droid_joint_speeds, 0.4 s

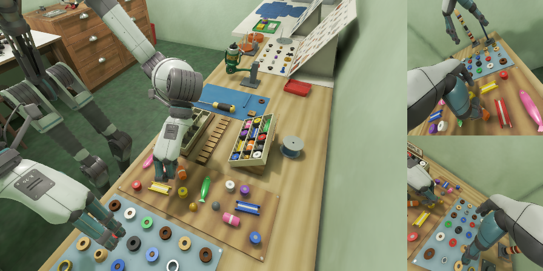R joints 26 34 3 129 30 -93 19, 583 -333 171, 0 0 -100, 100 0 0, 119, tips 21 -14 152, 30 130 154, 6 130 155. L joints 48 12 -37 101 50 -80 -30, 620 -111 71, 1 -7 -100, -24 97 -7, 22, tips 24 -28 133, 25 -86 135, 8 -55 92. Torso joints 494. Base. Camera 876 -366 582, -33 60 -73, 89 45 -3

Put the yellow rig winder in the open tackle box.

[0.00, 0.00, 0.00, 0.00, 0.00, 0.00, 0.00, 0.00, 0.000, 0.000, 0.000, 0.000, 0.000, 0.000, 0.000, 0.000, 0.000, 0.18, 0.02, -0.27, -0.16, 0.02, 0.17, 0.11, 0.82, -0.002, -0.005, 0.000, 0.000, 0.000, -0.003, 0.000, 0.000, 0.000, -0.001, 0.000, 0.000, 0.000]
